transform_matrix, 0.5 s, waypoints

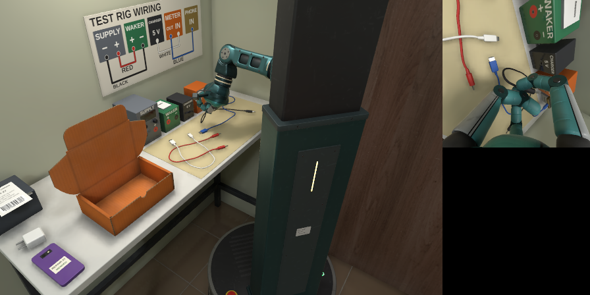R 300 194 74, 47 30 -83, 88 -24 41, 16, tips 0 30 106, 8 5 134, -9 5 134. Base. Camera -744 390 641, 80 -20 -57, -24 -97 -1
matrix: 0.075 0.878 0.472 0.300 0.921 -0.243 0.304 0.194 0.382 0.412 -0.827 0.074; gripper: 0.016; thumb: 0.000 0.030 0.106; index: 0.008 0.005 0.134; middle: -0.009 0.005 0.134
base: 0.000 0.000 0.000

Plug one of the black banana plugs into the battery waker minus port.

matrix: -0.481 0.811 0.334 0.297 0.872 0.401 0.281 0.242 0.094 0.427 -0.900 0.059; gripper: 0.000; index: -0.003 -0.001 0.124; middle: 0.002 -0.001 0.124
